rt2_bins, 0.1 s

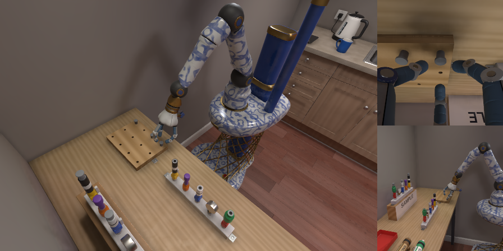R 537 -2 878, 40 6 -92, 30 93 19, 42, tips 0 -29 146, 25 15 146, -25 14 146. Base. Camera 834 536 1587, -45 -54 -71, -81 59 7

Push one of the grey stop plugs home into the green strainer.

0 128 128 126 128 128 128 181 128 128 128 128 128 128 129 128 128 128 128 128
